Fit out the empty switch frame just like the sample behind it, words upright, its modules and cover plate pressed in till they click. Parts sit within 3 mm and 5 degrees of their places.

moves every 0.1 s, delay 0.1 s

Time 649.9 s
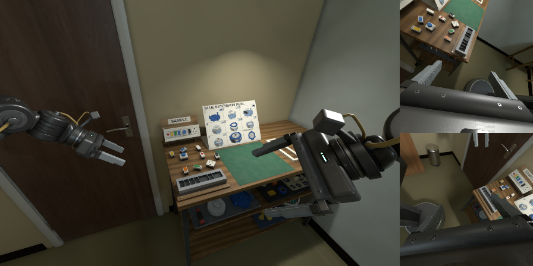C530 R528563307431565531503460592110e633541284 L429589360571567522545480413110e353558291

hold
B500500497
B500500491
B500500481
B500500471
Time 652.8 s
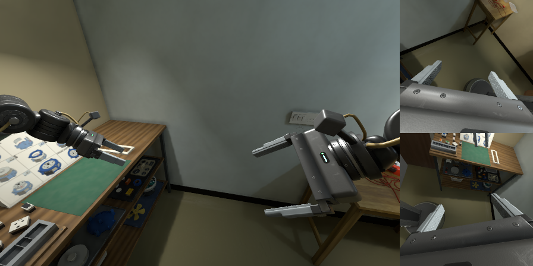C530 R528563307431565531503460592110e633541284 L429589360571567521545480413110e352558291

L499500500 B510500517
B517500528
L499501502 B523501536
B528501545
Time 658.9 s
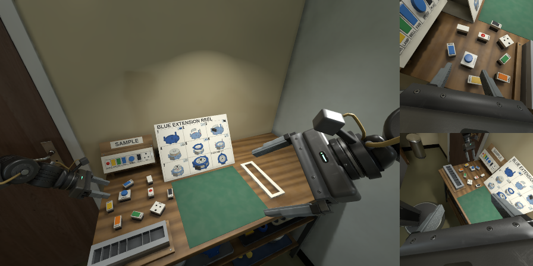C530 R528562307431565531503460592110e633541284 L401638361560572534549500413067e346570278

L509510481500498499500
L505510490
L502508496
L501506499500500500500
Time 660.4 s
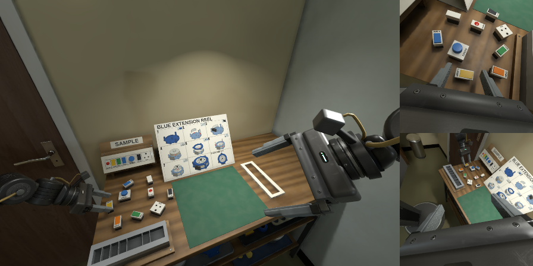C530 R528562307431566531503460592110e633541284 L403648356561572534548500412067e346573276

L500508500
L500504500
hold
hold
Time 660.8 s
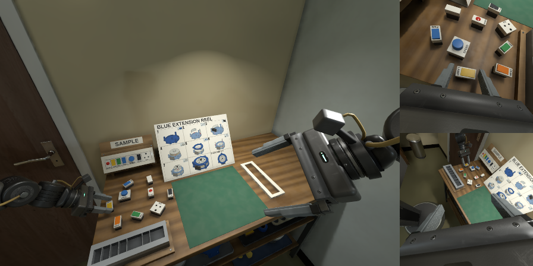C530 R528562307431565531503460592110e633541284 L403650356561572533548500412057e346574276

L500500500500500500476
hold
hold
hold
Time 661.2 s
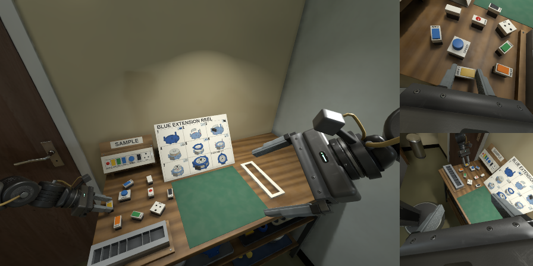C530 R528562307431566531503460592110e633541284 L403650356561572533548500412044e346574276

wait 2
L500490501500499500500
L500480503500497500500
L499475510500490500500
L498476517500483500500
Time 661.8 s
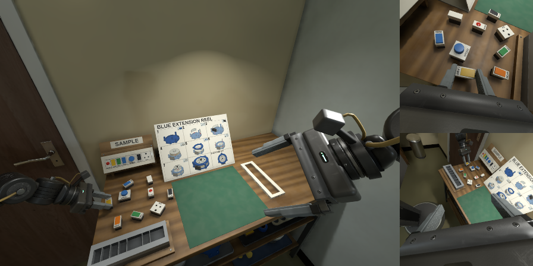C530 R528562307431566531503460592110e633541284 L403644358558572537554500416044e345572275

L497478522500476500500
L497482523500472500500
L498486520500471500500e501497504
L499488517500471500500e503496509
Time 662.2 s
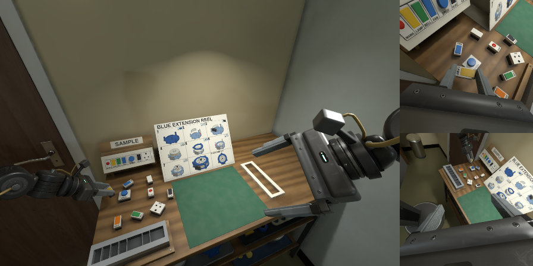C530 R528562307431566531503460592110e633541284 L401636367540572556582500442044e345570274

L500489515501471500500e505500512
L500490512500471500500e506503516
L501492508500471500500e512504523
L502493506500471501500e515503531
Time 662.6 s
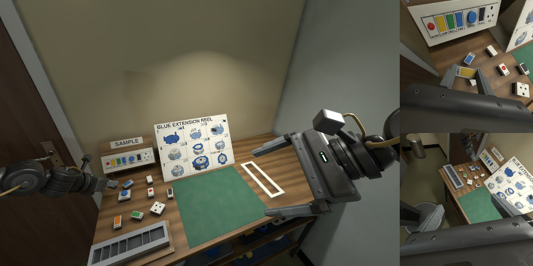C530 R528562307431566531503460592110e633541284 L402632372513572568598499481044e348571281

L502495503500474501500
L503495500499476500500
L503496497499479500500
L503497496500481501500e525495537
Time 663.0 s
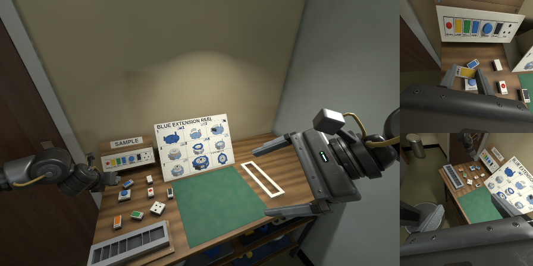C530 R528562307431566531503460592110e633540284 L403630372492572569599499513044e354571292

L503498495500483501500e528488536
L504498494499485500500e528471535
L504499493499486500500e532455535
L502498492499485501500e538446533
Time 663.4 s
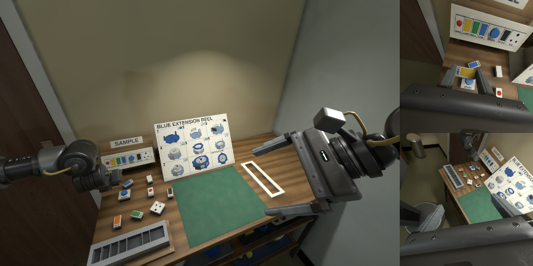C530 R528561307431566531503460592110e633540284 L405628370475572565593499538044e368559309

L503498489498484501500e549445534
L503499487498481501500e556451532
L504497483499478500500e565455529
L506497479499475500500e569463525
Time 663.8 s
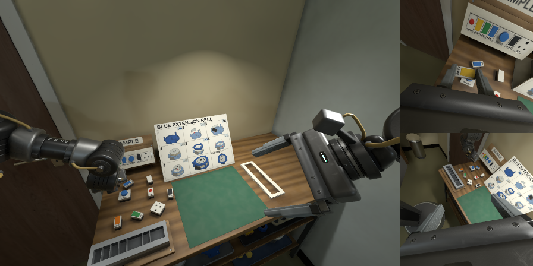C530 R528562307431566531503460592110e633541284 L406628366461572557582499557044e383544320

L508498473499473501500e568470520
L510498468499471501500e567478515
L511499463499470501500e564481509
L512500460499470500500e555485504
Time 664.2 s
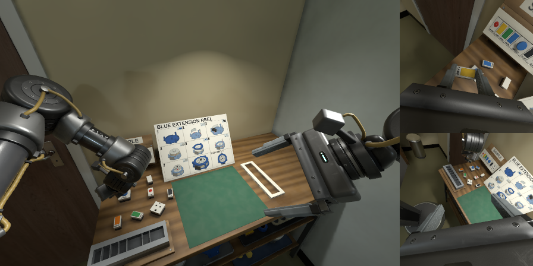C530 R528563307431566531503460592110e633541284 L410627354442572538554499584044e411531328

L513501457499470500500e542491501
L513501455499469500500e532495500
L513502454498470500500e520499501
L514503453498470499500e509503502
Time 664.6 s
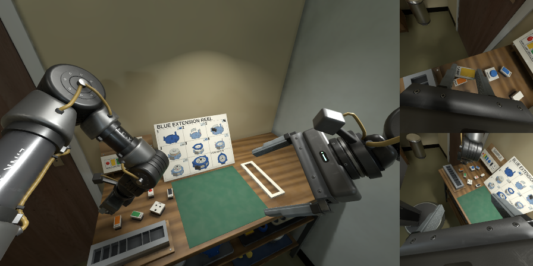C530 R528562307431565531503460592110e633540284 L415627335430571507508499600044e432526329

L514505451499472499500e502506503
L514506452499475499500
L512505460498480499500
L509505470498485500500
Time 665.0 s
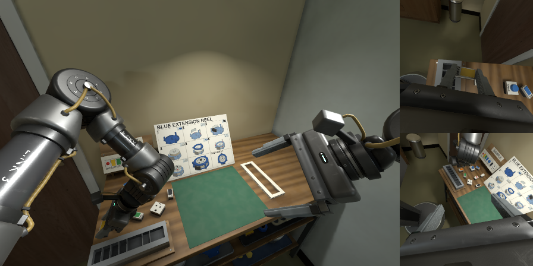C530 R528563307431565531503460592110e633541284 L421629316433572482473499596044e432529330

L506505480499490500500
L504505487
L503504493499498499500
hold
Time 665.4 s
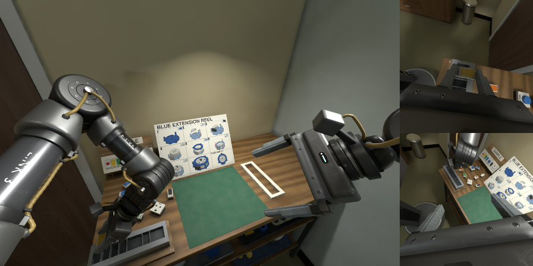C530 R528563307431566531503460592110e633541284 L423631310435572475465500594044e432531331

hold
hold
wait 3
L498503498
L497506497
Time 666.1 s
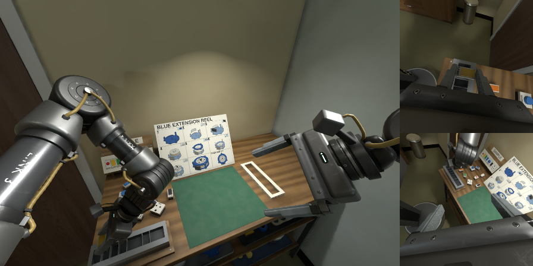C530 R528563307431565531503460592110e633541284 L422631310435572475464500593044e431532331

L498509497
L499511499
L500510500
L500509500
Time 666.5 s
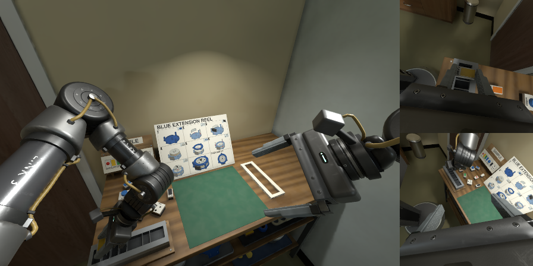C530 R528563307431566531503460592110e633541284 L422636309435572475464500593044e432536333

L500510500
L500511500
L500512500
L500512500
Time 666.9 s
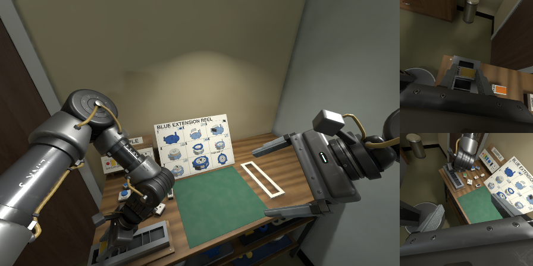C530 R528563307431566531503460592110e633541284 L422640309435572475464500593044e432541334

L500511500
L500510499e506507501
L500511500501500500500e506508501
L500513500
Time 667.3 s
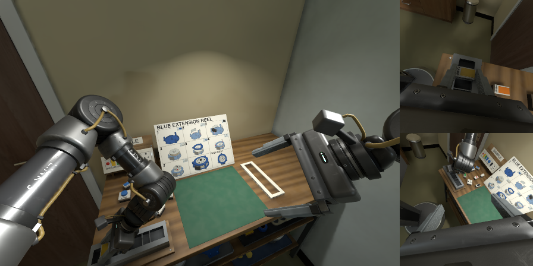C530 R528563307431565531503460591110e632541285 L421642310433571475464499593044e434543335

hold
hold
L500508500
L500504500
L500501500
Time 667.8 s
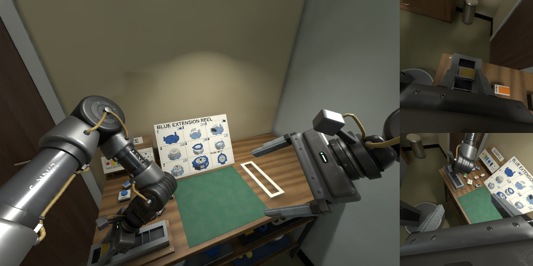C530 R528562307431565531503460591110e632541285 L421642310434571475464499593044e434543335

L500499500
hold
hold
L500499500500500499515
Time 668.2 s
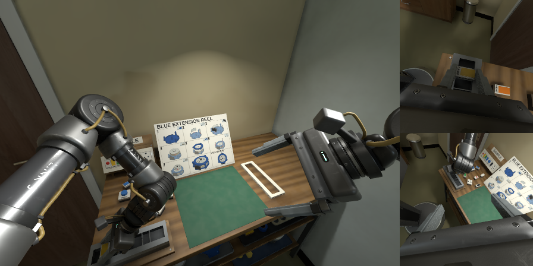C530 R528562307431565531503460592110e633540284 L422642309434571475464499593044e434542334

hold
hold
hold
hold
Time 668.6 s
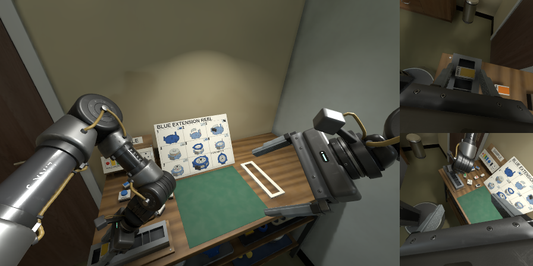C530 R528562307431565531503460592110e633540284 L422642309435572475464500593059e434542334

hold
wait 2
L500490500
L502480503500502500500
L511477516500508499500
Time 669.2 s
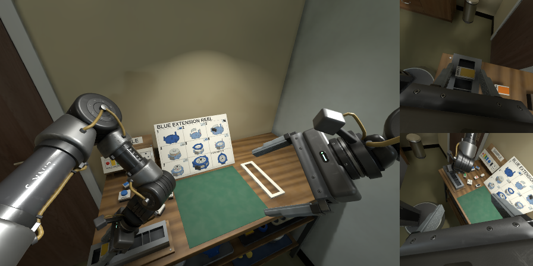C530 R528562307431566531503460592110e633540284 L422639309435572475465500593059e433538333

L521480531500515498508
L530487544500521498500e536483492
L536494553501524499500e550483489
L538501555501525498500e549491489
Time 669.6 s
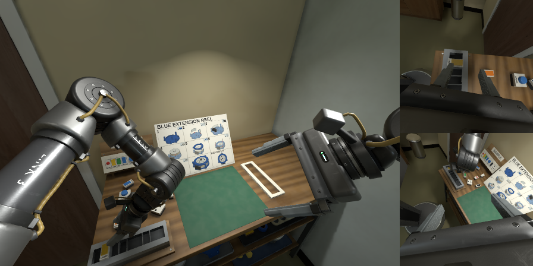C530 R528562307431566531503460592110e633540284 L432632324433573492488500599066e448530330

L538505555500525498500e539500492
L533512550500524498500e526513498
L527518543500521498500e517519502
L519521530500515498500
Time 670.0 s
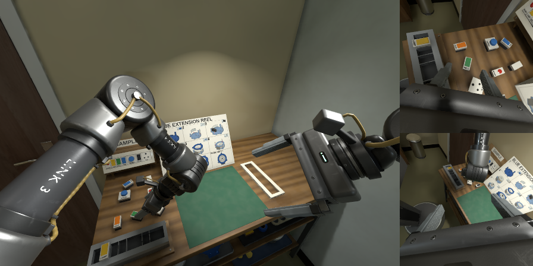C530 R528562307431565531503460592110e632541284 L445634344435575512519500598067e458531328

L513521519500510499500
L506517509501505500500
L503512504
L500507501
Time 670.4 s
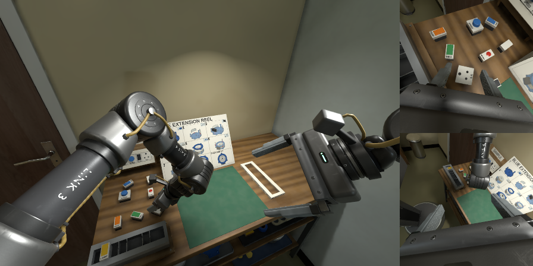C530 R528563307431566531503460592110e633541284 L452642353438575522534500594067e463539329

L499503500500501499500
hold
hold
hold
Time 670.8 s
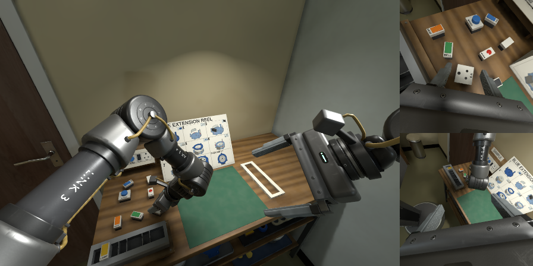C530 R528563307431566531503460592110e633541284 L452644353439576523535500594067e463540329

L500509500
L500517500500499501490
L500516500
L500509500
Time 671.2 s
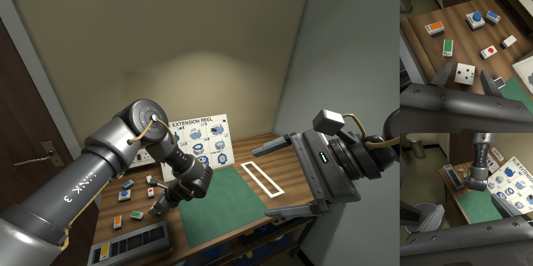C530 R528563307431565531503460592110e633541284 L452649353438575522534500594064e464545330

L500504499
hold
hold
L500500500500500500476
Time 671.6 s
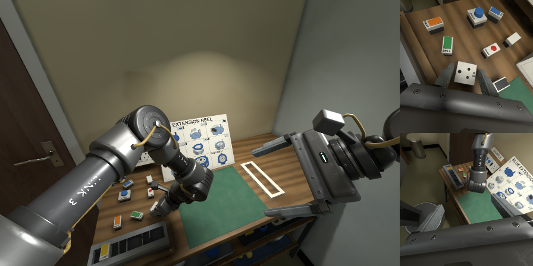C530 R528563307431565531503460592110e633541284 L452650353438575522534500594057e464546330

hold
hold
hold
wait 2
L500491502500501500500
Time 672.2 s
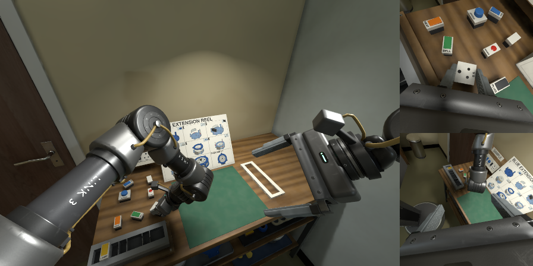C530 R528563307431565531503460592110e633541284 L452650353438575522534500594044e464546330

L501482505500503500500
L504477515500509500500
L507477524501516500500
L509480529501523500500e488483499
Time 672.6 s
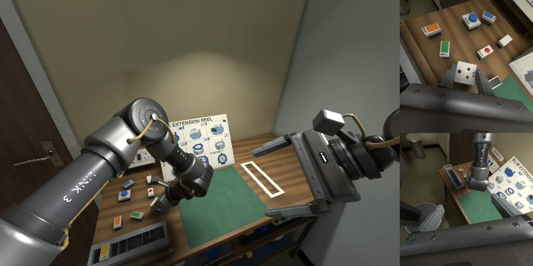C530 R528563307431565531503460592110e633541284 L452644356440575526540500592044e463541329

L509483530500527500500e480486502
L509486527500527500500e473490504
L508489524500528500500e466494506
L508490520501528500500e460498507
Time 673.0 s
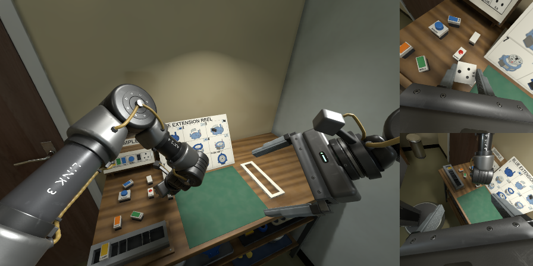C530 R528562307431565531503460592110e633541284 L457636369455575548574500568044e452534330

L508491516501528499500e453501507
L506493510500528500500e447505506
L505493505500528500500e442510504
L504494500500528500500e437513500
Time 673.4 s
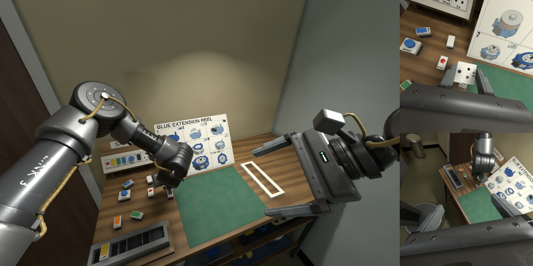C530 R528562307431565531503460592110e633541284 L460633375479575562595500532044e430536333

L503495495500528499500e434514495
L501496490500527500500e437513491
L500496485500526500500e442510487
L500497479500526500500e442509482
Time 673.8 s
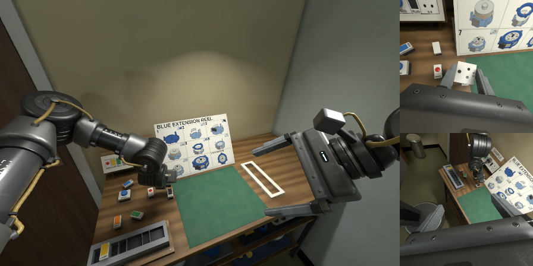C530 R528562307431565531503460592110e633541284 L461630373505575566600500493044e405541329

L500498475500526499500e442511478
L499499470500526499500
L497499466499527500500
L496500460499528500500
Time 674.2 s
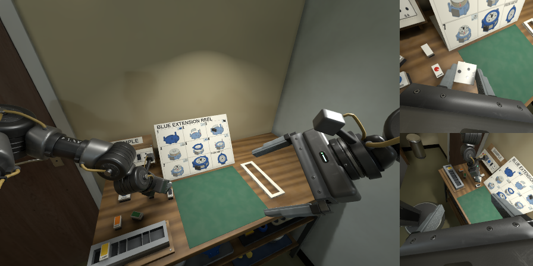C530 R528563307431565531503460592110e633541284 L460629362529575560590501456044e382547319

L496500456499528500500
L496501453500528499500
L495502451499528499500e465514466
L494504451499526500500e470510468
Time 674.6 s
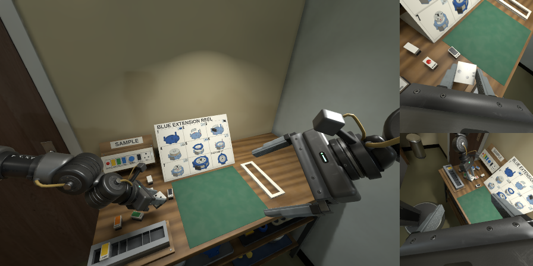C530 R528563307431565531503460592110e633541284 L459629346547575546569501428044e367552309

L495504454499522500500e478509474
L496505462499518500500e483508479
L497506472499513500500e488505485
L498505481499508500500
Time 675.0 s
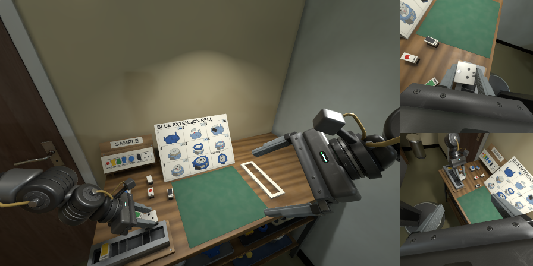C530 R528562307431565531503460592110e633541284 L456630328560575529543501410044e357556297

L499505489500504500500
L499504495
hold
hold
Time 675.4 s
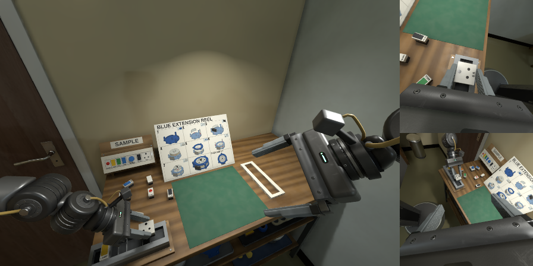C530 R528563307431566531503460592110e633541284 L455633322562575524535500406044e355558294

hold
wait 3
L508500502
L516501504499500500500
L517503505
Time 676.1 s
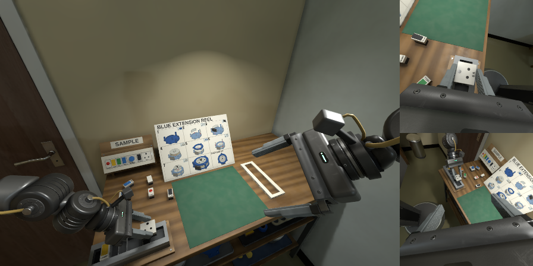C530 R528563307431566531503460592110e633541284 L459633323562575523535500406044e358558298

L513505505
L507505503
L502505500
L500505499
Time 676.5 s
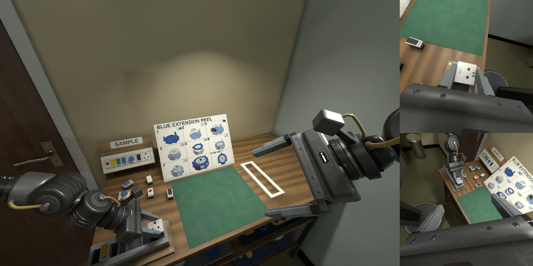C530 R528563307431566531503460592110e633541284 L462635324562575523535500406044e361559303

L500506500
L500509500
L500512500
L500513500
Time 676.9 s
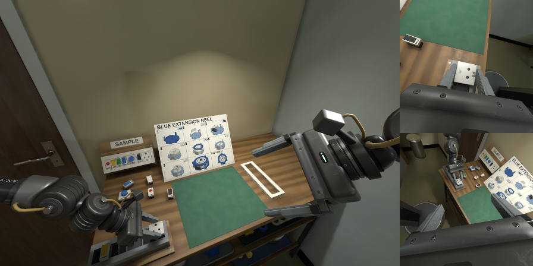C530 R528563307431565531503460592110e633541284 L462639324562575523535500406044e361561303

L500513500
L500512500
L500510500
L500512499
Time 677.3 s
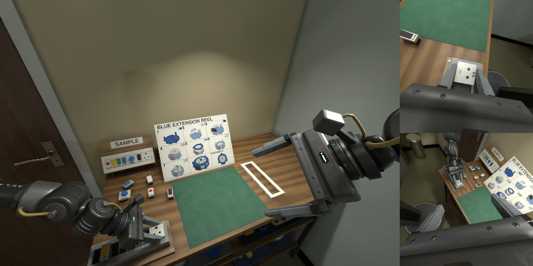C530 R528563307431566531503460592110e633541284 L462642324562575523535500406044e361564303

L500514499
hold
hold
hold
hold
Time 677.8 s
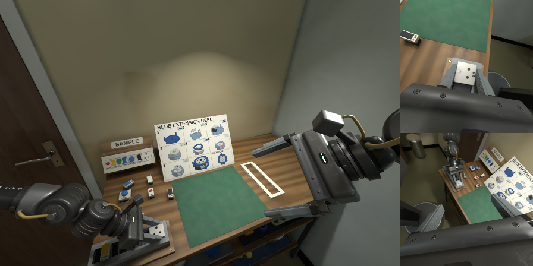C530 R528563307431565531503460591110e633541285 L462642325563574524536500407044e361565303

L500508499
L500504499
L501501499e506494506
L501499499
hold
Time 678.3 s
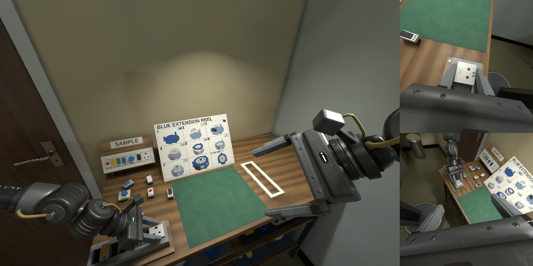C530 R528562307431566531503460592110e633541284 L462642324562574524536500407044e361564302

L501499499499500501500
hold
hold
L500500500500500500500
hold
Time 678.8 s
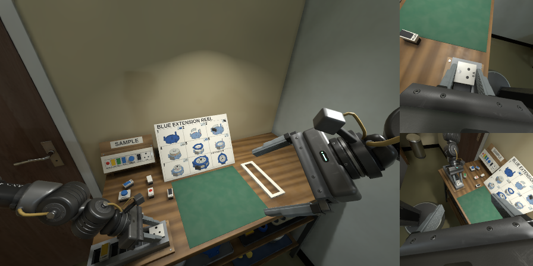C530 R528562307431566531503460592110e633540284 L462642324562575524536500407044e362563303

hold
hold
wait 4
L500500500500500500515
hold
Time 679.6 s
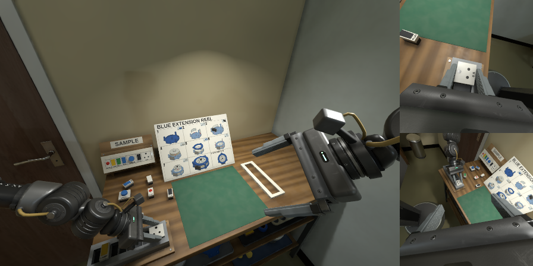C530 R528562307431566531503460592110e633540284 L462642324562575524536500407044e362563303

hold
hold
hold
hold
L500489500499500501500
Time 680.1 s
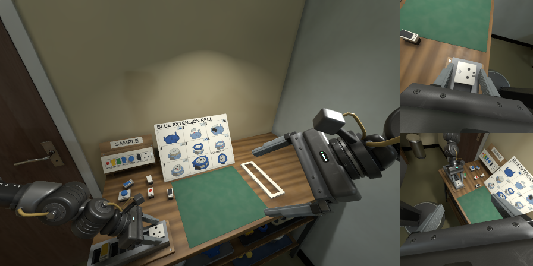C530 R528562307431566531503460592110e633540284 L462642324562575524536500407059e362563303

L499479501499498501500
L493476509500491500500
L486478517501484500508
L480483523501477500500
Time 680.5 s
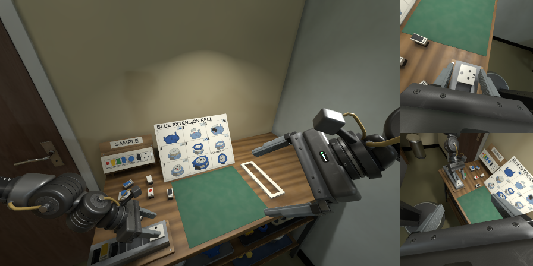C530 R528562307431565531503460592110e633540284 L460634327559575529544500410059e360559302

L477489525501473499500
L476492527501471499500e503487502
L475494529501471500500e508487508
L475495530501471500500e512490513
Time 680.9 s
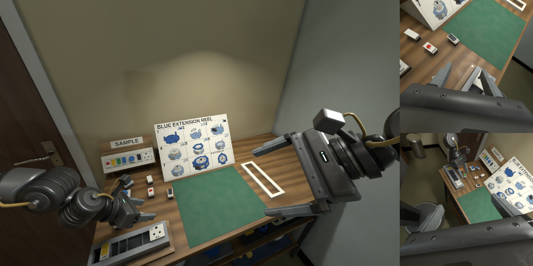C530 R528562307431566531503460592110e633541284 L450629338544574550575500434067e360554300

L474497531501471500500e518488519
L473498531501472500500e523484523
L473500531501472501500e528484525
L474501530500472501500e534482528
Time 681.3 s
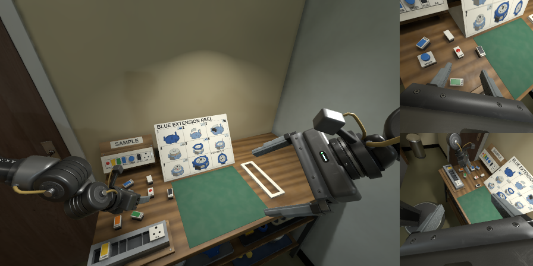C530 R528562307431566531503460592110e633541284 L439628351520573565595500470067e366549306

L474502531501472501500e540478529
L473503532501472501500e544478528
L472504531501471501500
L472506531501470501500
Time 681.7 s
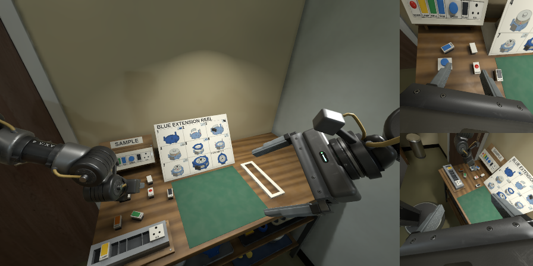C530 R528562307431566531503460592110e633540284 L428629364493573568599500511067e380542317

L473508530501471502500
L474510529501471502500
L476512527501471501500
L478515524500473501500
